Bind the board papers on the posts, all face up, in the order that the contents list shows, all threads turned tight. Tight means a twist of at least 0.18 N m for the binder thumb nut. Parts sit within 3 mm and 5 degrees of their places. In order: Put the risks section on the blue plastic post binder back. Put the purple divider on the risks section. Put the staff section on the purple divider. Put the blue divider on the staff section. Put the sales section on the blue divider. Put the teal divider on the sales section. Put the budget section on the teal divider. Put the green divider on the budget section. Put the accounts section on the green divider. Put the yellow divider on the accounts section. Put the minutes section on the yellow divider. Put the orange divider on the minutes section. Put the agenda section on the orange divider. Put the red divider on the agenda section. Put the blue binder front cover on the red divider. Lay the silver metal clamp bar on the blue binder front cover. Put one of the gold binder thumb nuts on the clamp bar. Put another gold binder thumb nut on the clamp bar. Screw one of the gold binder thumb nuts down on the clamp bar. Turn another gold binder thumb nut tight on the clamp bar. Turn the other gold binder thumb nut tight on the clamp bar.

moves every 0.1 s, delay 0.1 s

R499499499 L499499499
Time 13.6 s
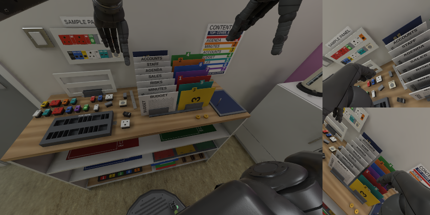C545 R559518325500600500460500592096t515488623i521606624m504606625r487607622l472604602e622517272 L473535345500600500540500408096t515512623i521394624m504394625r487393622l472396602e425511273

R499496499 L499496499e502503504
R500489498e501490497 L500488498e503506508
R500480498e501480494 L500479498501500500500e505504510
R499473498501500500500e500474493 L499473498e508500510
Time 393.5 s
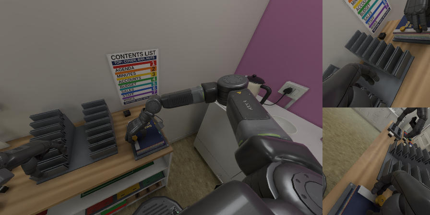C542 R473626327500600500409500459036t515523624i523571625m507576626r490540567l479539559e569557337 L405605291500600500489500401062t515492624i524415625m506415625r490459566l479461560e369549196

R480500515i500498500m499492498
R475499494i499495499m500499500
R487499480m500502501
R505498479e504492500
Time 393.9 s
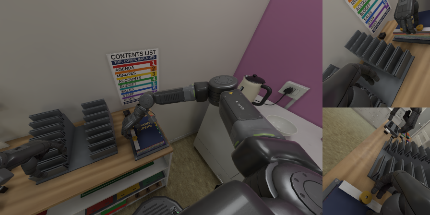C542 R465626333500600499409500460032t515523624i524571625m506568625r490540567l479539559e561558337 L405605291500600500489500401062t515492624i524415625m506415625r490459566l479461560e370549195

R513499477t501501500
R513499476t505503500
R521499485t508506500
R529499500t507509500
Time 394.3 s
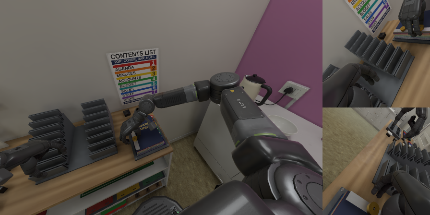C542 R468626324500600500409500460038t511517625i523570625m506570625r490540567l479539559e563555337 L405604290500600500489500401062t515492624i524415625m506415625r490459566l479461560e370549195

R518499514t501503500
R498500520t499500500e498504500
R488500528e486504502
R485500531t499499500m499495499e483503503
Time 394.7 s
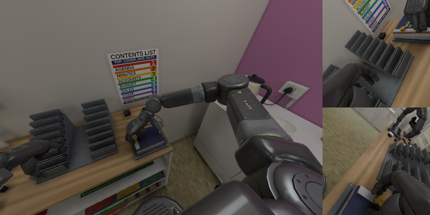C542 R473626327500600500409500459033t516525624i523570625m507575626r490540567l479539559e568557337 L405605291500600500489500401062t515492624i524415625m506415625r490459566l479461560e369549196

R479501515t499499500i500499500m499494498e479502503
R475500494m500499499e475499503
R487498481e488495501
R506499479e504495500
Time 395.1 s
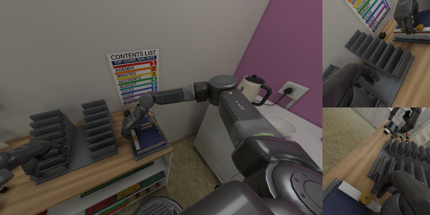C542 R465626333500600500409500460031t515523624i524570625m506569625r490540567l479539559e560558337 L405605291500600500489500401062t515492624i524415625m506415625r490459566l479461560e370549195

R513499477e511494499
R513499475t505502500e510495499
R521499484t509505500e520497497
R529499498t508509499e529501495
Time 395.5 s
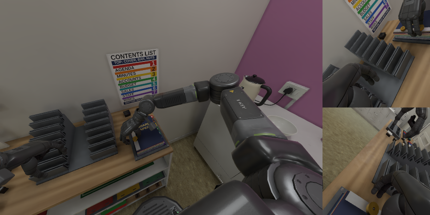C542 R468626325500600500409500460039t510516625i524570625m506570625r490540567l479539559e563556337 L405605291500600500489500401062t515492624i524415625m506415625r490459566l479461560e370549195

R518499514t502504499e517502497
R498500521t499500500e497504501
R487500529m500498500e486505503
R486499531m499496500e486506502
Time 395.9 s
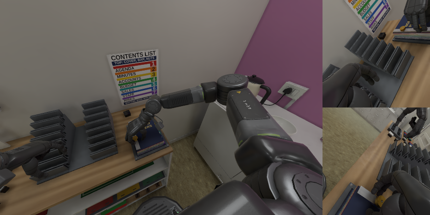C542 R473626328500600500409500459033t516524624i524570625m507574625r490540567l479539559e568556337 L405605291500600500489500401062t515492624i524415625m506415625r490459566l479461560e369549196

R480499514m499495499e478502503
R475500494m500499500e474498503
R487500480
R505497479
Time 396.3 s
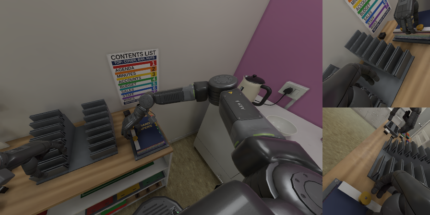C542 R465626333501600499409500460032t515523624i524571625m506570625r490540567l479539559e560557337 L405605291500600499489500401062t515492624i524415625m506415625r490459566l479461560e370549195

R513498477
R511499476
R511499486t509505500
R512499501t510509500
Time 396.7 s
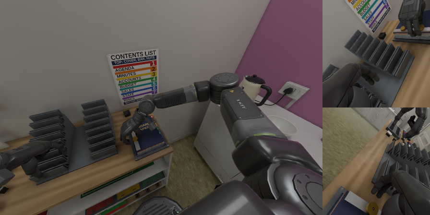C542 R468626325500600500409500460039t508516624i524570625m507570625r490540567l479539559e563556337 L405605291500600500489500401062t515492624i524415625m506415625r490459566l479461560e370549195

R506499513t505507500
R499500514500498500500t500501500
R497500509500490500500t498499500e492507501
R499499504500483500500e491509501
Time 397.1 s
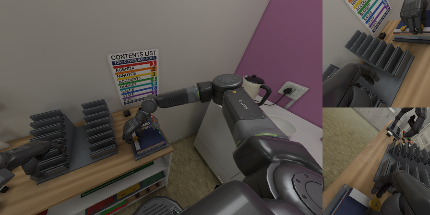C542 R470626328500600500409500459031t517525624i524570625m507570625r490540567l479539559e565557337 L405605291500600500489500401062t515492624i524415625m506415625r490459566l479461560e370549196

R500499500500486501500e492506501
R501499499
R502499499500499500500
hold
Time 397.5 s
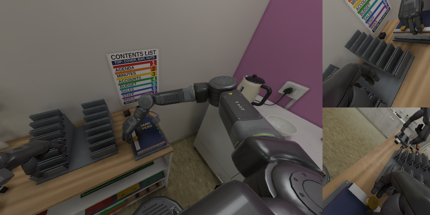C542 R469626329500600500417500444032t515523624i524570625m507570625r490540567l479539559e562559337 L405605291500600500489500401062t515492624i524415625m506415625r490459566l479461560e370549196

R501499500
R501499500
R502499500
R503499499t500505500i500496500m500495500
hold
Rt500505500i500496500m500495500
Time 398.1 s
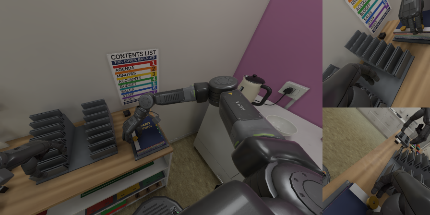C542 R470626329500600500417500444030t515524624i524569625m507569625r490540567l479539559e563559337 L405605291500600500489500401062t515492624i524415625m506415625r490459566l479461560e370549196

Rt500499500i500496500m500495500
Rt500499500i500496500m500495500
Ri500495500m500499500
Ri500495500
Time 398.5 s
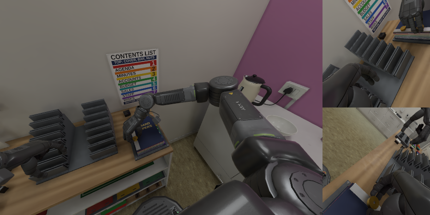C542 R470626328500600500417500444023t515526625i524564625m507563626r490540567l479539559e563559337 L405605291500600500489500401062t515492624i524415625m506415625r490459566l479461560e370549196

R502500500i500497500
Rt500509498i499498499m500495498r500500499
Rt501515496i499495498m499492497r500500497l501500497
Rt501512497i499496498m499493498
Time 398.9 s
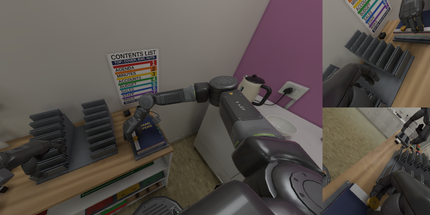C542 R470626328500600500417500444020t515527624i524562625m507562625r490540566l479539559e563559337 L405605291500600500489500401062t515492624i524415625m506415625r490459566l479461560e370549196

Rt501513497i499494498r500500497
R501499500500502500500t501514496i499493498m500492497r500500497l500500497
R501499500500506500500r500500497
R501499500500512500500r500500497l500501498
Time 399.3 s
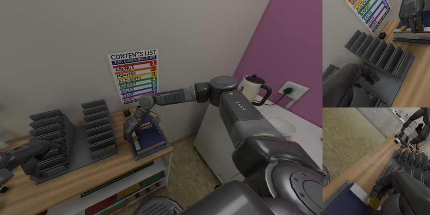C542 R470626328500600500416500446019t515528624i524561625m506562625r490540562l479539555e563559337 L405605291500600500489500401062t515492624i524415625m506415625r490459566l479461560e370549196

R501499500500518500500r500500497l500501498
R501499500500522500500
R501499501500523500500r500501498l500501498e504480499
R501499501500523500500
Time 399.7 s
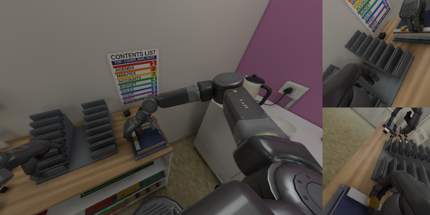C542 R470626329500600500405500469018t514528624i524561625m506562625r490540559l479540553e565555337 L405605291500600500489500401062t515492624i524415625m506415625r490459566l479461560e370549196

R501499500500523500500
R501499500500523500500t503514497r499501499l500501499
R501499500500523500500
R501499500500523500500
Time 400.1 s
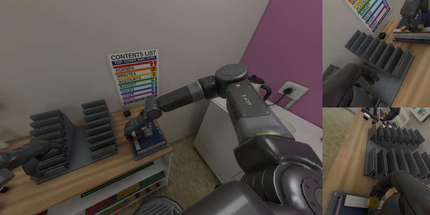C542 R470626329500600500400500499018t514528624i524561625m506562625r490541557l478541551e566548337 L405605291500600500489500401062t515492624i524415625m506415625r490459566l479461560e370549196

R501499500500524500500t504514496r500501499
R501499501500524500500
R501499501500524500500t505515496m500491497r500501499
R501499501500524500500t504514496m500492497r500501499
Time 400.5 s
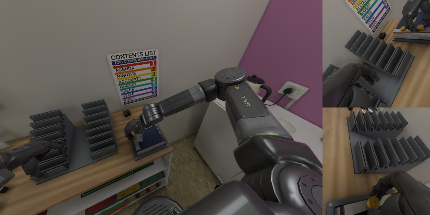C542 R470626329500600500405501531018t514528624i524561625m506562625r490542556l478541551e566551337 L405605291500600500489500401062t515492624i524415625m506415625r490459566l479461560e370549196

R501499500500524500500
R500499500500523500500e489508502
R500499500500523500500
R501499500500523500500t505516495i498493497m499491496
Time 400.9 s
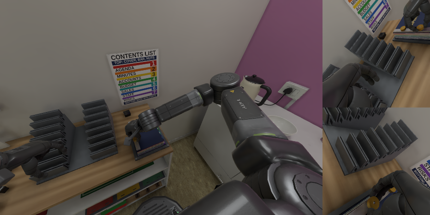C542 R470626329500600500420500560019t514528624i524561625m507562626r490543556l478541551e563556337 L405605291500600500489500401062t515492624i524415625m506415625r490459566l479461560e370549196

R501499500500523500500t505518495i498492497m499490496
R501499500500523500500t505520494i498491497m499490495e480504501
R501499500500523500500t505521493m499489495
R501499500501523500500
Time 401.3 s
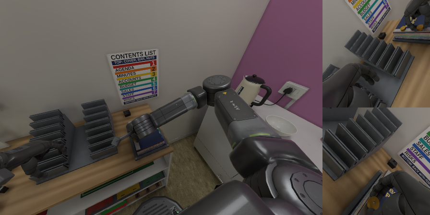C542 R470626329500600500443500582018t514528624i524560625m506561625r490543556l478541551e557558338 L405605291500600500489500401062t515492624i524415625m506415625r490459566l479461560e370549196

R501499500500523500500m500490496
R501499501500523500500
R501499501500523500500e477504498
R500499501500524500500
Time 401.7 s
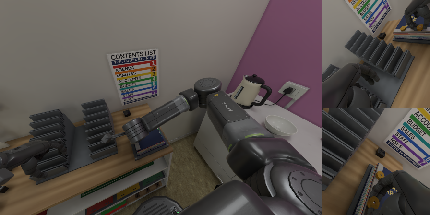C542 R470626329500600500471500596017t514528624i524561625m506561625r490543556l478541551e549561338 L405605291500600500489500401062t515492624i524415625m506415625r490459566l479461560e370549196

R500499501500524500500
R501499501500523500500
R501499500500523500500e479503496
R501499500500520500500e481496497
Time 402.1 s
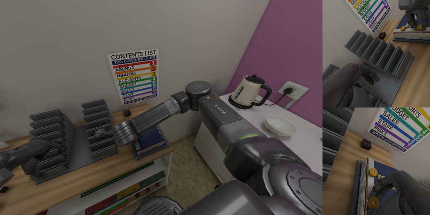C542 R470626329500600500503500600017t514528624i524560625m506561625r490543556l478541551e541564337 L405605291500600500489500401062t515492624i524415625m506415625r490459566l479461560e370549196

R501499500500514500500t507520493i497490496e486492498
R501499501500510500500e489493498
R501499501500508499500e490494498
R501499500499508500500e491493498
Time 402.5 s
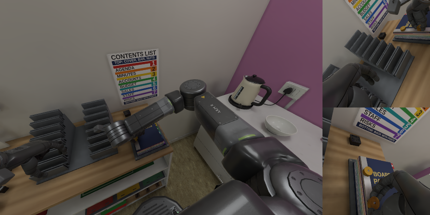C542 R470626329500600500522500598018t514528624i523560625m506561625r490543556l478541551e535562336 L405605291500600500489500401062t515492624i524415625m506415625r490459566l479461560e370549196

R501499500499508500500
R501499500500511500500e491496498
R501499500500516500500e488498497
R501499500500521500500e484492496
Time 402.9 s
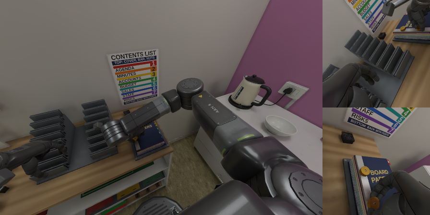C542 R470627329500600500535500594018t514528624i523561625m506561625r490543556l478541551e532560335 L405605291500600500489500401062t515492624i524415625m506415625r490459566l479461560e370549196

R501498500500523500500e483492495
R501498500500521500500e484490495
R501499500500518500500e488493496
R501499500500512500500
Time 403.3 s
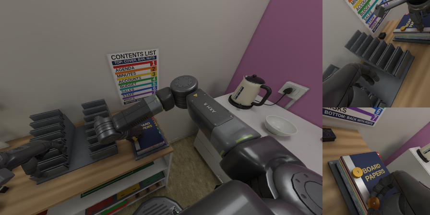C542 R470626329500600500561500580018t514528624i523561625m506561625r490543556l478541551e526557334 L405605291500600500489500401062t515492624i524415625m506415625r490459566l479461560e370549196

R501498500500506500500
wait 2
Rt506516496i499493498m500492497
Rt502505499i500498499m500497499
Rt500499500i500501500m500501500
Rt500499500m500501500
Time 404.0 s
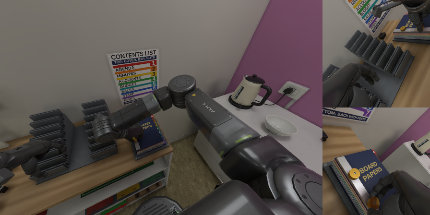C542 R470626329500600500567500575019t514527624i524561625m506561625r490543556l478541551e524556333 L405605291500600500489500401062t515492624i524415625m506415625r490459566l479461560e370549196

Rt500499500i499502500m500502500
Rt500498500i500502500m500502500
Rt501496500i500506500m500506500r500499501l500499501
Ri500506500m500507499r500497503l501498503
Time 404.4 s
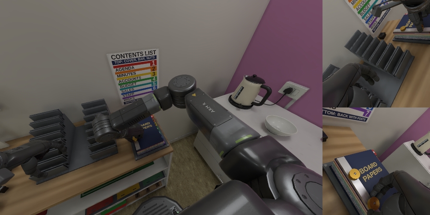C542 R470626329500600500567500574024t514525624i524564625m506565626r490543556l478541551e524556333 L406605291500600500489500401062t515492624i524415625m506415625r490459566l479461560e370549196

Rt501499500m500505499r500498506l501498505
hold
Rt500501500r500500503
Rr500500502l500500502
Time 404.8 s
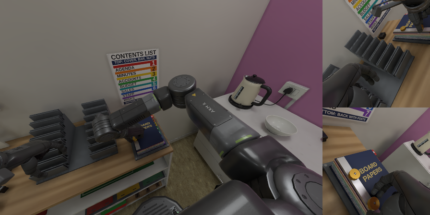C542 R470626329500600500567500574032t515523624i523569625m506570625r490540562l479539556e524556333 L406605291500600500489500401062t515492624i524415625m506415625r490459566l479461560e370549196

R502500499500499500500r500500502
R502500500500490500500r500500502l500500502
R501499500500479500500r500500502l500500502
R501498500500466501500r500500502e516486505
R501499500500456501500
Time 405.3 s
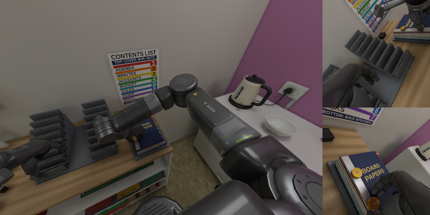C542 R470626329500600500556500583032t515523624i523569625m506570625r490540564l478539558e526555334 L406605291500600500489500401062t515492624i524415625m506415625r490459566l479461560e370549196

R501499500500450500500e532481508
R501499500500448500500
R501499500500449500500e541486506
R501499499500449500500e541487504
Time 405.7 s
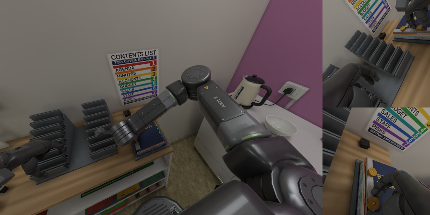C542 R470626329500600500494500600032t515523624i523569625m506570625r490540566l478539559e538549336 L406605291500600500489500401062t515492624i524415625m506415625r490459566l479461560e370549196

R500499499500449501500
R501499499500449501500e540488499
R501498500500449501500
R501499500499452500500
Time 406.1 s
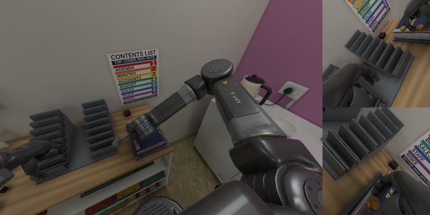C542 R470626329501600500430500571032t515523624i523569625m506570625r490540566l478539559e554544337 L405605291500600500489500401062t515492624i524415625m506415625r490459566l479461560e370549196

R500499501499465501500e506478495
R500498501500481501500
R500499500500490500500
R501499500500492500500
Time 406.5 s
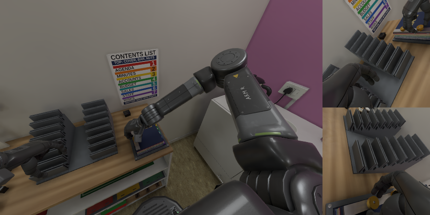C542 R470626329500600500404500529032t515523624i523569625m506570625r490540566l478539559e558536335 L405605291500600500489500401062t515492624i524415625m506415625r490459566l479461560e370549196

R501499501500492500500
R501499500500492500500
R501499500499492500500
R501499500499492500500
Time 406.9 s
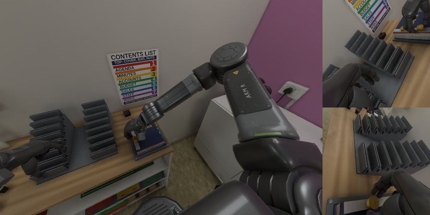C542 R469626329501600500402500518032t515523624i523569625m506570625r490540566l478539559e556532334 L405605291500600500489500401062t515492624i524415625m506415625r490459566l479461560e370549196

R501499499500492501500
R501500499500492500500
R502500499500492500500e484484493
R502499500500492500500e487487494
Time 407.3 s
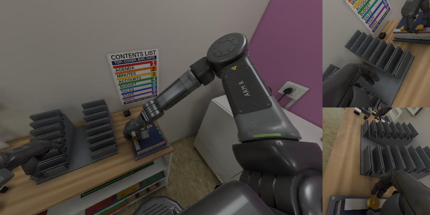C542 R470627329500600500400500506032t515523624i523569625m506570625r490540566l478539559e551526332 L405605291500600500489500401062t515492624i524415625m506415625r490459566l479461560e370549196

R500500499500491500500
R499499501501488500500
R502499501500485500500e539552516
R503498501500484501500e531550511
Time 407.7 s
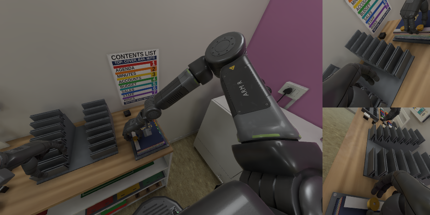C542 R469627329501600500400501493032t515523624i523569625m506571625r490540566l478539559e553529334 L405605291500600500489500401062t515492624i524415625m506415625r490459566l479461560e370549196

R503499500500483501500e521543507 Le500499499
R501499499500483500500e513536504
R500498499500482500500
R501501499500478500500
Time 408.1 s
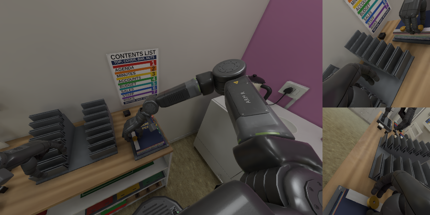C542 R469626329500600500404500471032t515523624i523569625m506571625r490540566l478539559e563546337 L405605291500600500489500401062t515492624i524415625m506415625r490459566l479461560e369549196

R501500500500475501500
R501499500500482501500
hold
R501499499
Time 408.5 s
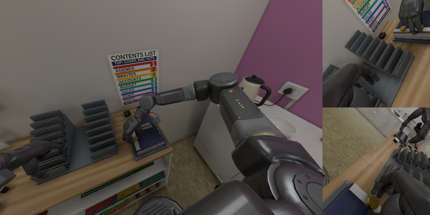C542 R469627329500600500417500445032t515523624i523569625m506571625r490540566l478539559e562556337 L405606291500600500489500401062t515492624i524415625m506415625r490459566l479461560e370549196

hold
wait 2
Ri500501500
Rt500504500i500497500m500496500
R502499499
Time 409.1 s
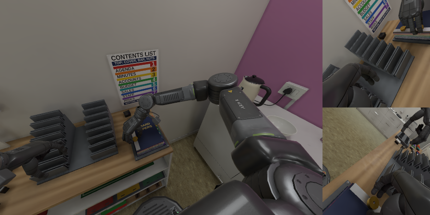C542 R469627329500600500417500444032t515523624i523569625m506571625r490540566l478539559e561556337 L405606291500600500489500401062t515492624i524415625m506415625r490459566l479461560e370549196

Rt500504500i500497500m500496500
Rt500499500i500497500m500496500
Ri500497500m500496500
Ri500497500m500496500
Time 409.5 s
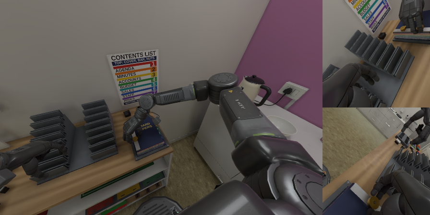C542 R470627329500600500417500444025t514526624i523566625m506565625r490540566l478539559e561556337 L405606291500600500489500401062t515492624i524415625m506415625r490459566l479461560e370549196

Ri500497500m500496500
Ri500496500m500501500
hold
Rt501504500i500499500m500498500
Rt501510498i499497498m500494498r500500498l501500499
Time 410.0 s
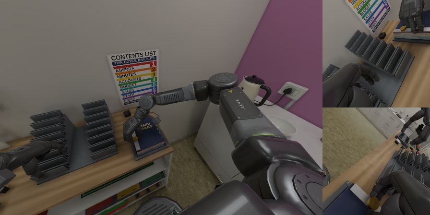C542 R470627329500600500417500444023t515525624i524562625m506564625r490540566l478539559e562556338 L405606291500600500489500401062t515492624i524415625m506415625r490459566l479461560e370549196

Rr500500497l501501497
Rt501509498i499496499r500500497
R501499500t501511498i499495499m500495498r500500497l501500497
R501499500500503500500t501513497i499493499m500494498r500500497l500500498
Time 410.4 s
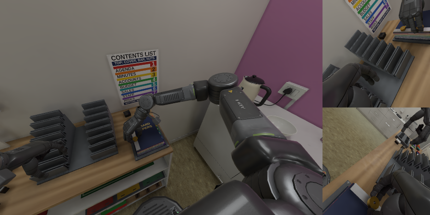C542 R470627329500600500417500444020t515527624i523562625m506562625r490540563l479540556e562556337 L405606291500600500489500401062t515492624i524415625m506415625r490459566l479461560e370549196

R501499500500507500500i499493498r500500497l500500498
R501499500500513500500t502514497i499492498m500492498r500500497l500500498
R501499500500518500500t502514496l500501498
R501499500500522500500t503514496m499491497r500501498l500501498
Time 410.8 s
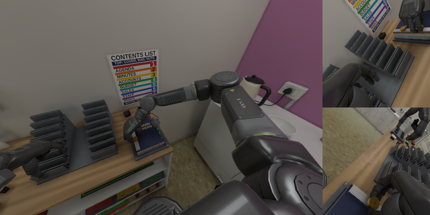C542 R469627329500600500411500455019t513527624i523561625m507562625r490540559l479540553e563554337 L405606291500600500489500401062t515492624i524415625m506415625r490459566l479461560e370549196

R501499500500523500500t505517496m499490496l500501498
R501500501500523500500t506519494i499492497m499489495r500501498e497472498
R501500501500523500500t506521494i499491497m499488495r499501499l500501499e495477498 Le500502499
R501500501500524500500t507521494r499501499e496485498
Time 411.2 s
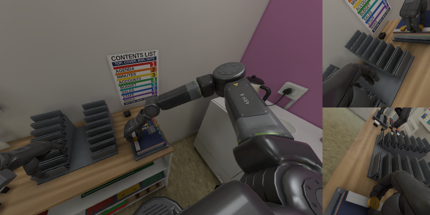C542 R469628329500600500401500484018t512528624i524560625m506562626r490541557l478541551e563547337 L405606291500600500489500401062t515492624i524415625m506415625r490459566l479461560e370549196

R501500500500524500500r499502499
R501499500500524500500
R501499501500523500500
R501500502500524500500i498494498m500487494
